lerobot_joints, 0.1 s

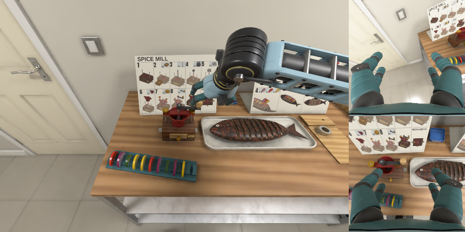R joints 105 44 -85 119 -105 89 -16, 496 -117 265, 55 0 -84, 1 -100 0, 98, tips 19 -57 131, 19 57 132, -19 57 132, -19 -57 132. L joints 114 125 -46 131 -67 89 -99, 278 433 443, 85 0 -53, -19 -93 -31, 98, tips 19 57 131, 19 -57 131, -19 -57 131, -19 57 131. Torso joints 713. Base. Head 0 46. Camera 131 1 554, 70 0 -72, 0 -100 0
{"right_j1.pos": 104.6, "right_j2.pos": 43.8, "right_j3.pos": -84.7, "right_j4.pos": 118.9, "right_j5.pos": -105.3, "right_j6.pos": 89.4, "right_j7.pos": -15.9, "right_grip.pos": 88, "right_thumb_x.pos": 18.6, "right_thumb_y.pos": -56.5, "right_thumb_z.pos": 131.4, "right_index_x.pos": 18.6, "right_index_y.pos": 57.4, "right_index_z.pos": 131.6, "right_middle_x.pos": -18.6, "right_middle_y.pos": 57.4, "right_middle_z.pos": 131.6, "right_ring_x.pos": -18.6, "right_ring_y.pos": -57.5, "right_ring_z.pos": 131.5, "left_j1.pos": 114.2, "left_j2.pos": 125.0, "left_j3.pos": -46.4, "left_j4.pos": 130.7, "left_j5.pos": -66.6, "left_j6.pos": 88.6, "left_j7.pos": -98.9, "left_grip.pos": 88, "left_thumb_x.pos": 18.6, "left_thumb_y.pos": 56.7, "left_thumb_z.pos": 131.4, "left_index_x.pos": 18.6, "left_index_y.pos": -57.3, "left_index_z.pos": 131.4, "left_middle_x.pos": -18.6, "left_middle_y.pos": -57.3, "left_middle_z.pos": 131.4, "left_ring_x.pos": -18.6, "left_ring_y.pos": 57.3, "left_ring_z.pos": 131.4, "t1.pos": 712.5, "forward.pos": 0.0, "left.pos": 0.0, "turn_left.pos": 0.0, "pan.pos": -0.1, "tilt.pos": 45.9}

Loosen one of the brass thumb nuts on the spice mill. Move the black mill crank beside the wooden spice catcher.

{"right_j1.pos": 103.3, "right_j2.pos": 42.9, "right_j3.pos": -85.7, "right_j4.pos": 118.2, "right_j5.pos": -107.1, "right_j6.pos": 88.3, "right_j7.pos": -15.5, "right_grip.pos": 71, "right_thumb_x.pos": 18.6, "right_thumb_y.pos": -45.9, "right_thumb_z.pos": 131.4, "right_index_x.pos": 18.6, "right_index_y.pos": 46.7, "right_index_z.pos": 131.5, "right_middle_x.pos": -18.6, "right_middle_y.pos": 46.7, "right_middle_z.pos": 131.5, "right_ring_x.pos": -18.6, "right_ring_y.pos": -46.8, "right_ring_z.pos": 131.5, "left_j1.pos": 110.0, "left_j2.pos": 119.6, "left_j3.pos": -47.9, "left_j4.pos": 134.1, "left_j5.pos": -67.3, "left_j6.pos": 87.6, "left_j7.pos": -97.7, "left_grip.pos": 71, "left_thumb_x.pos": 18.6, "left_thumb_y.pos": 46.0, "left_thumb_z.pos": 131.4, "left_index_x.pos": 18.6, "left_index_y.pos": -46.5, "left_index_z.pos": 131.4, "left_middle_x.pos": -18.6, "left_middle_y.pos": -46.5, "left_middle_z.pos": 131.4, "left_ring_x.pos": -18.6, "left_ring_y.pos": 46.5, "left_ring_z.pos": 131.4, "t1.pos": 712.5, "forward.pos": -0.1, "left.pos": -0.1, "turn_left.pos": 0.0, "pan.pos": -0.1, "tilt.pos": 45.9}
